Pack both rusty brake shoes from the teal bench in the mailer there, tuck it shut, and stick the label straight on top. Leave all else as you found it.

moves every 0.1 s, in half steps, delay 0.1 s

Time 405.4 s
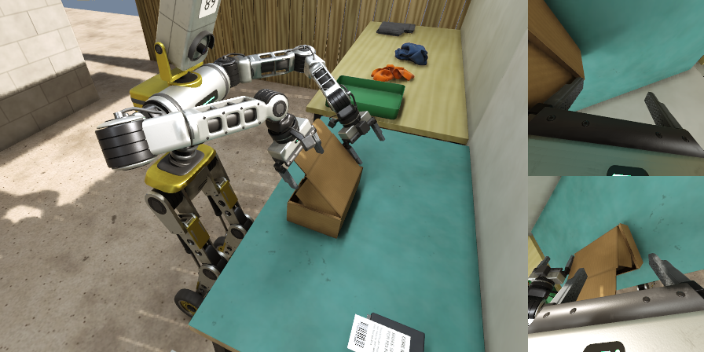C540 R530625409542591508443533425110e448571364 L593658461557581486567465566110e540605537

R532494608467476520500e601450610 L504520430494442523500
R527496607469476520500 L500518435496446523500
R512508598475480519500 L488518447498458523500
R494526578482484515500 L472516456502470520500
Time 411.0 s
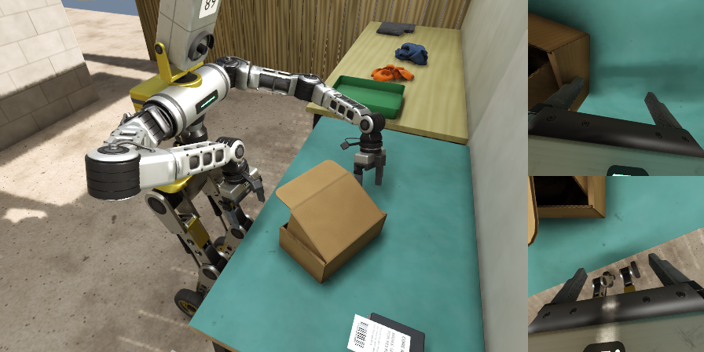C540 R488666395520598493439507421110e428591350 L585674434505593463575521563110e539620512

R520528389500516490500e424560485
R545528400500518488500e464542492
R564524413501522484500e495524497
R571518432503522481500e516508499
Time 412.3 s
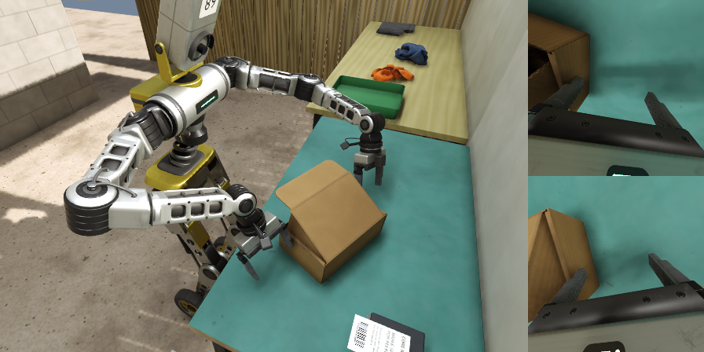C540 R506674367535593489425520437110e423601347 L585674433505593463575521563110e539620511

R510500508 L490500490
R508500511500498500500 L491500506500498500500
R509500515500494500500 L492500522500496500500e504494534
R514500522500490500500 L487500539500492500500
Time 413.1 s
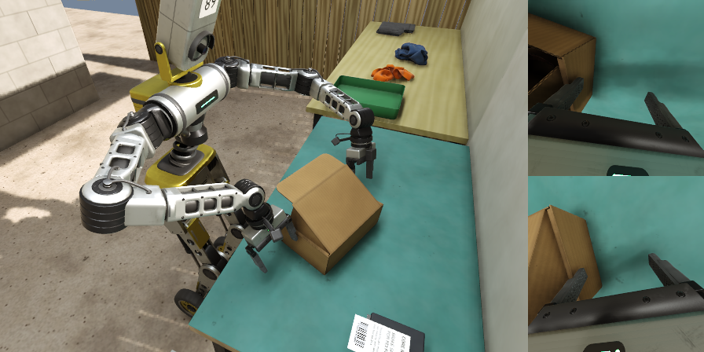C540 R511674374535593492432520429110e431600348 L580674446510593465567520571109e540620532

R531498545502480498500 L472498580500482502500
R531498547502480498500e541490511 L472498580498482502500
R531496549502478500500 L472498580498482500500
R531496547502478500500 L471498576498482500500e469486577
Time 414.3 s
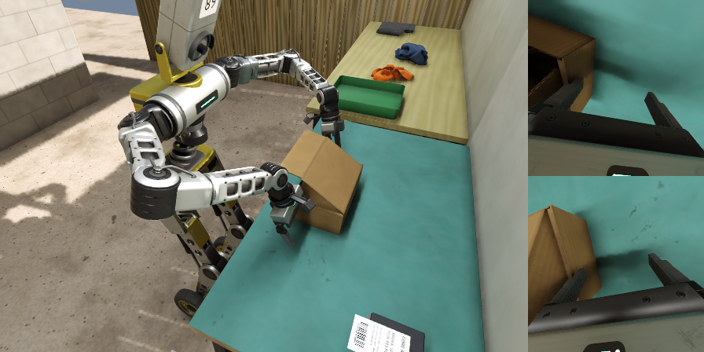C540 R525674395536593504459520411110e448599354 L568674486520593469541521589110e525616568

R475458484 L562488507508500497500
R468440494 L577484490513498496500
R466426504e462466495 L589480474519496494500
R466418516500500502500e469460499 L593478465525496493500
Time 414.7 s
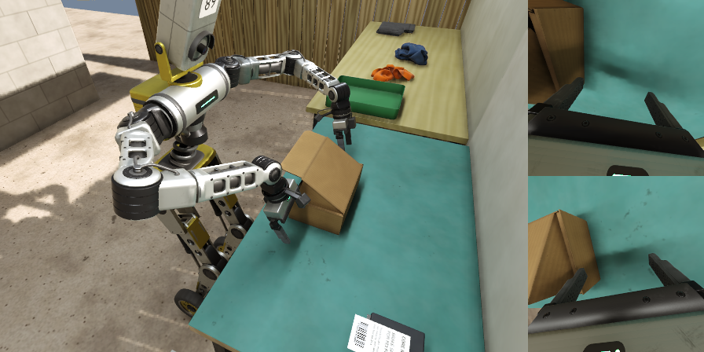C540 R519662393537593505459521411110e439593351 L582671486522595476540513591110e532616556

R468418526499500504500e483460505 L590476459527496493500
R479424540495498507500 L575476452529496493500
R491434552490498512500 L557478445531496492500
R504444564487500517500 L537482447527498491500
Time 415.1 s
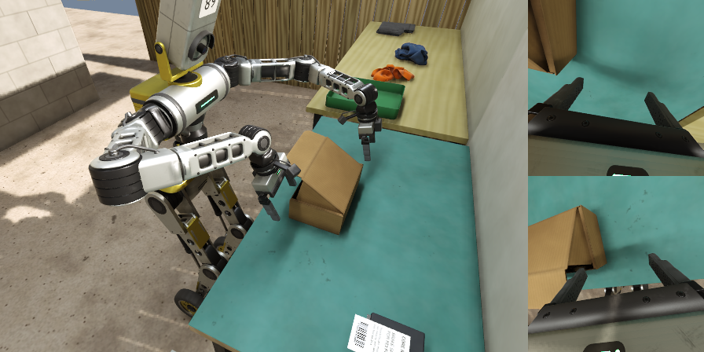C540 R513645400533594502459517410110e441584355 L600666476526596497538492592110e541612530

R510452569485500519500 L520486454523498492500
R512460565487498517500 L508492474513498496500
R509468551490498514500
R505482528
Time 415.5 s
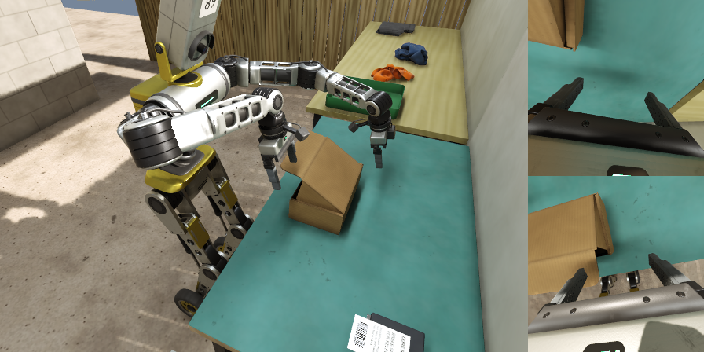C540 R515635414521598493458502409110e456574367 L604663468530595511536479591110e541610518

R501494508 L500500500
R500500498500500500500
hold
hold
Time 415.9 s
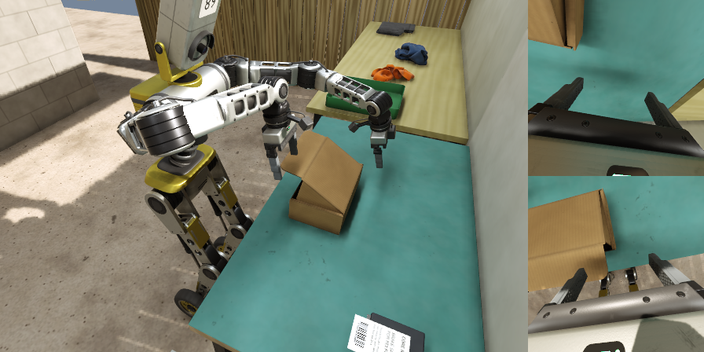C540 R516633416518598491458500409110e457573368 L604663468530595510536479591110e541610518

L492500479
L482500455e498492468
Re498494502 L474500436502502500500
R503500504 L471498428
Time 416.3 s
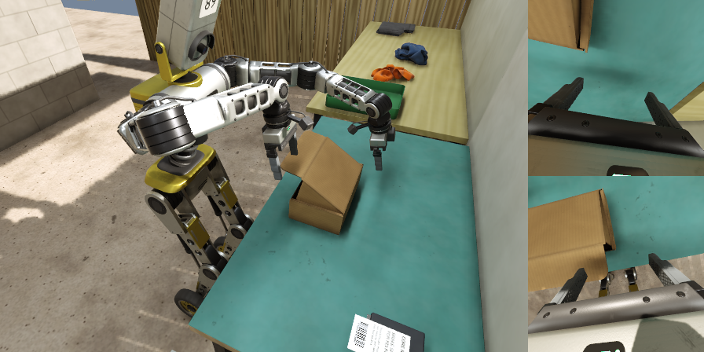C540 R516634416518598491458500409110e457573368 L601663462530595510536478591110e540609511

R516502530 L466500427500502500500
R528506556500502500500 L464504433500502502500
R541508580 L462506450501502506500
R545510593500502500500 L457506463501500508500
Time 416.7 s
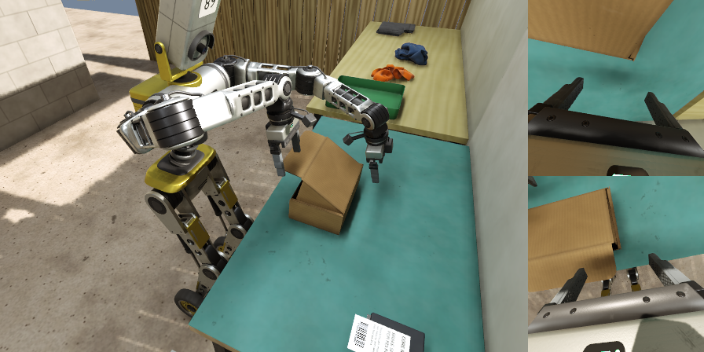C540 R520634424518598491457499410110e466572377 L594664446529595511538478590110e538610500

R530518588 L455508476504498509500
R509532574500502500500 L456508484504496509500
R489552549 L459508485502496510500
R477570529 L465506488502498510500
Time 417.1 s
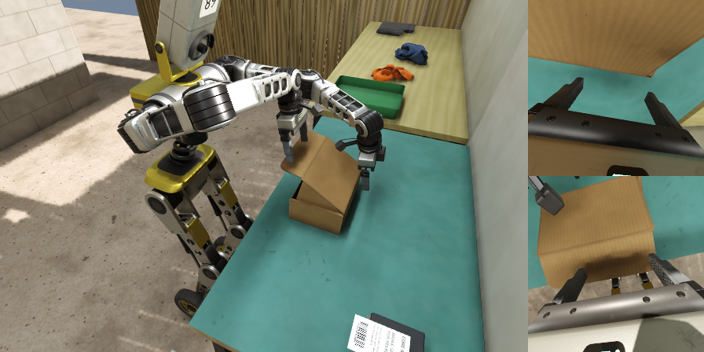C540 R525640442518598490456499410110e477573389 L584665441522597513538479590110e537611497

R478582514502500498500e516522507 L474504492501498508500
R487586506 L481502493499496504500
R492578503 L486506499495492505500
R494566501 L491508504491488506500
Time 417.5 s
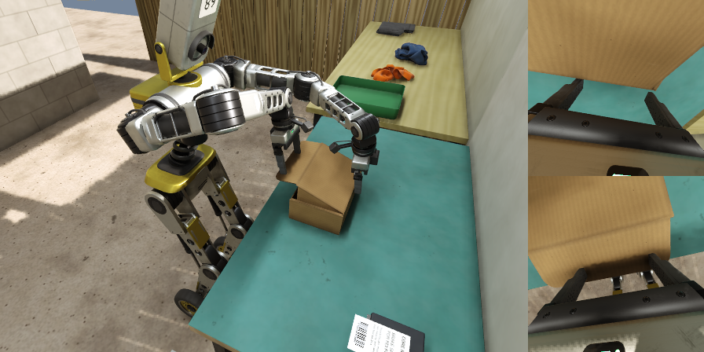C540 R521658445519598491456500410110e480580390 L578666439517598514536481591110e537612497

R496560501 L495508505491490504500
R496560501 L496506503494494503500
R494558503
R492552503
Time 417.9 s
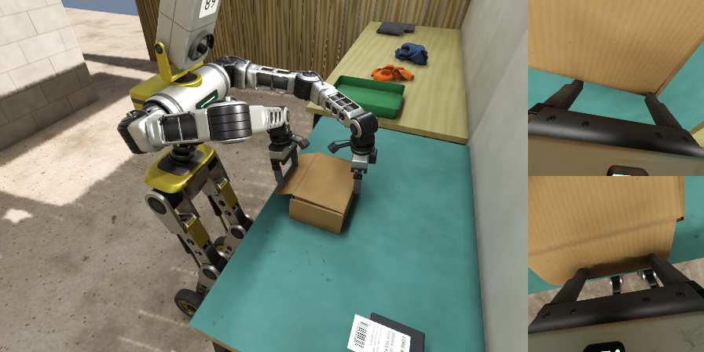C540 R520671446519598491456500410110e484586392 L577667440514599509530487594110e538613500

R489546504
R487542504
R491540504
R498534500 L502500500
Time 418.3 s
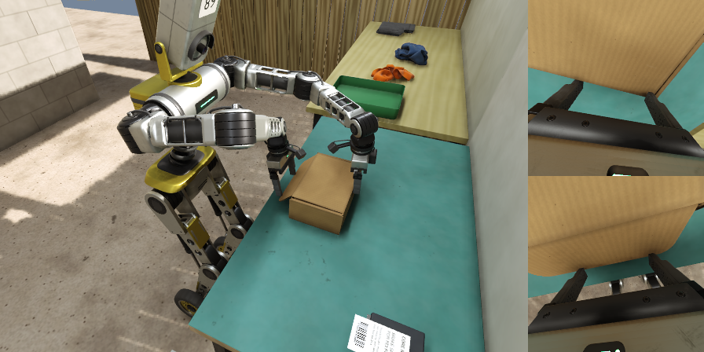C540 R518680447520598491456500410110e486590394 L577667440514599509530487594110e538613500

R502518498 L504500499504504499500
R506488497e496486499 L504496497508510497500
R507462495 L503494495509512496500
R509442494 L501494496511512496500
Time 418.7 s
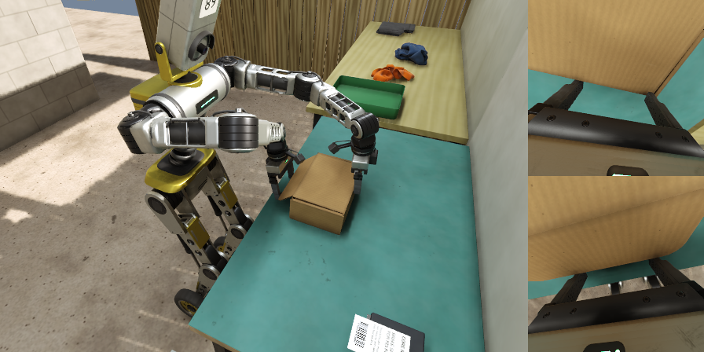C540 R518681447518598491456500410110e486589394 L578667440516598512534483592110e537612497

R513432494 L499496496508510499500
R517434493 L498498498
R528444487
R537456481
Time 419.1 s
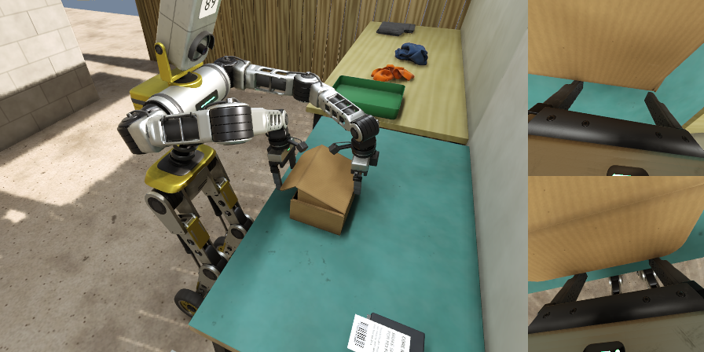C540 R520668446518598491456500410110e482583391 L579666439518597516538478590110e536612495

R545474478
R549490477500500500500
R543498478503500508500
R533502482506502511500 L496500499500502500500
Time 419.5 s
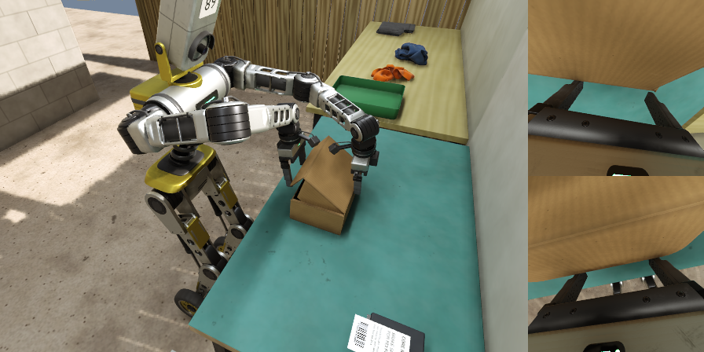C540 R529664442517598491456499410110e482585390 L579666439518597516538478590110e536612495

R521510490505502507500
R509516496
R504516497500500500500
R502512500 L498500500
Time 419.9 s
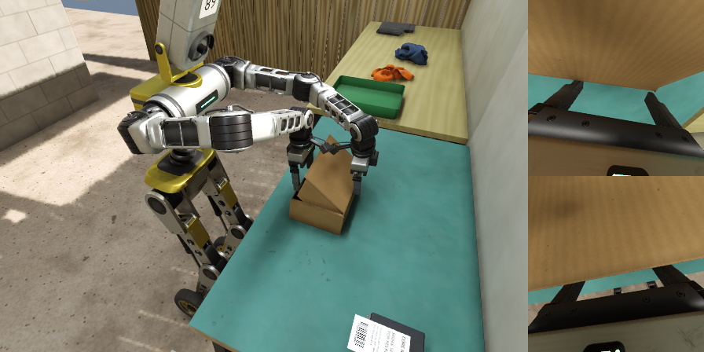C540 R532666440512599494456500410110e483588390 L579666439519597516538478590110e536612495

hold
L498500500
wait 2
L503480506496504501500
L509460515490504502500e515474536
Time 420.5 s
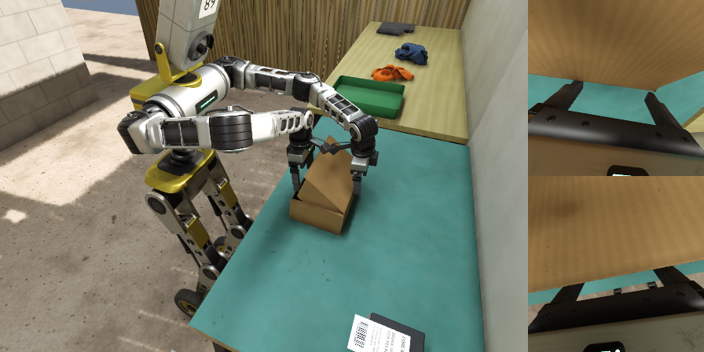C540 R532666440512599494456500410110e483588390 L578666439519597515538478590110e536611496

R502512498 L501444528476506504500
L487444539465510508500
L469448552464508515500
L455458557471504519500
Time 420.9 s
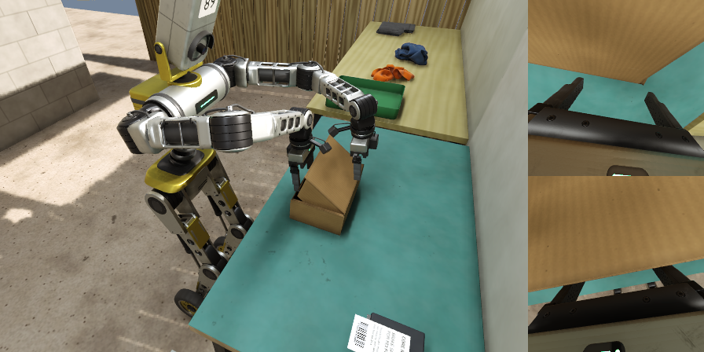C540 R532666440513599494456500410110e483588390 L577654446515599495543498590110e541608518

L452476551479502520500
L455492543485502517500
L461514529492500512500
L469530518
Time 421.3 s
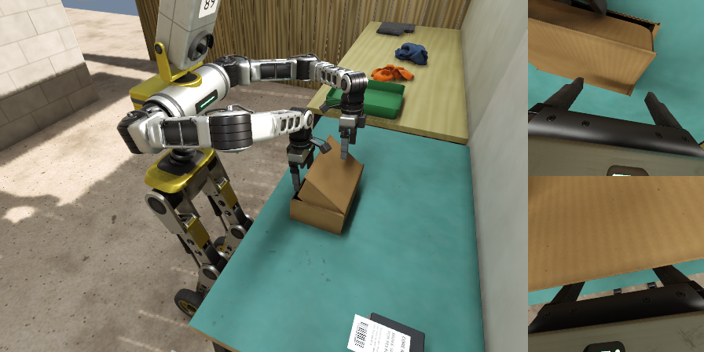C540 R532666440513599494456500410110e483588390 L567649457503598480544517588110e540611535

L477534510
L485532509
R498506500497500496500 L481540509
R492500503497500492500 L485540507e496508513
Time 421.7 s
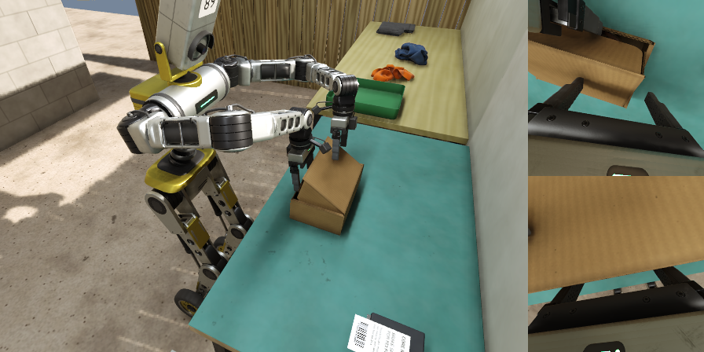C540 R532666440513599494456500410110e483588390 L562655459502598479542519589110e539614539

R483490507497500492500 L491532504
R477478510497502492500 L494524503
R470466516 L494524503
R466460516 L494526503
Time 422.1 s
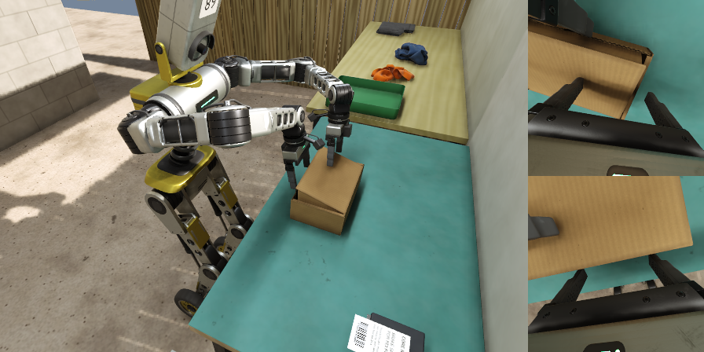C540 R528663442518598491456500410110e481583390 L560662460501598480543518589110e538616540

R470456514 L496528503
R476456512e487466504 L498528502
R487474506 L498532502
L496538503
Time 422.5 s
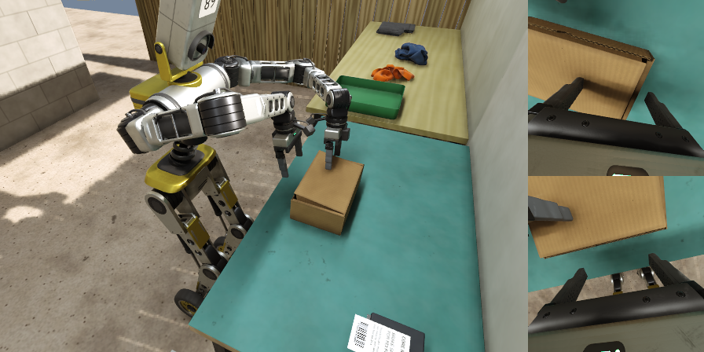C540 R522654445519598491456500410110e479576390 L559665460502597477543520588110e538617542

R502502498 L496540503
hold
hold
hold
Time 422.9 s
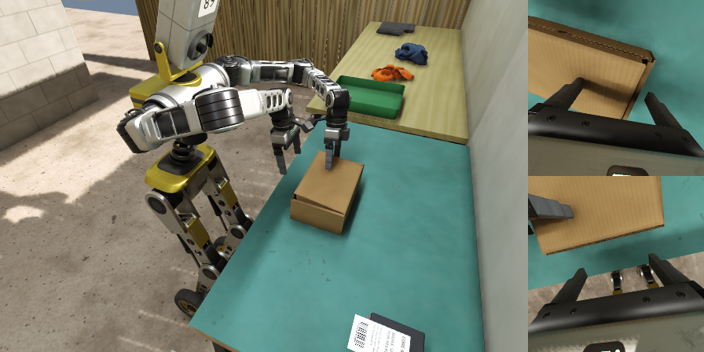C540 R521653445519598491456500410110e479576390 L559665460501597474542523588110e537618543

hold
hold
R508500497
hold
hold
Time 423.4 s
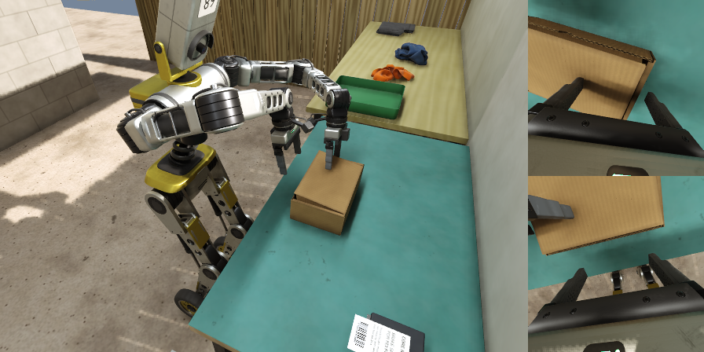C540 R522653445519598491456500410110e479577390 L559666460500597474542524587110e537618543

hold
R493508475502500498500 L499516504
R485514450503502493500 L499498506
R477518431504502491500 L506478519
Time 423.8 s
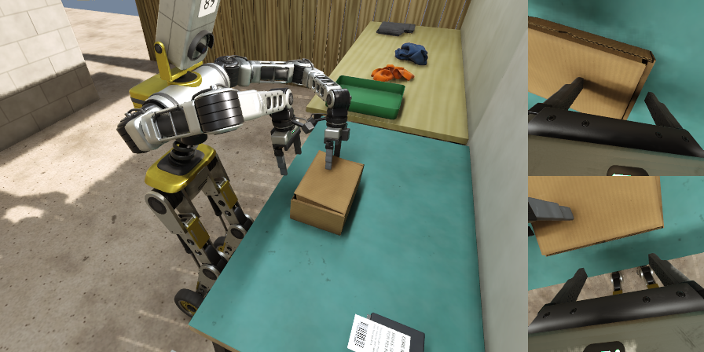C540 R521655441520598491455501411110e476577385 L559665460500597476542522588110e538618542

R472522424506500489500 L511464537507502495500
R469528420505500485500 L519468558501502494500
R471532418505498483500 L521484573497502494500
R474536421507496481500 L521502584490504488500
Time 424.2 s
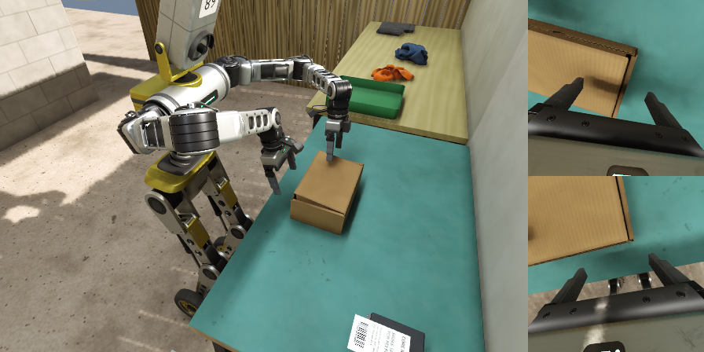C540 R515660424530595496456510411110e462580367 L562659470503598478544518588110e535615552

R476540423506494477500e417536432 L519516582482506481500
R483544426504492475500e410558431 L515530570477508476500
R493544428504490475500e407580437 L510540555477508472500
R512548431502488477500e418580454 L502552532479506473500
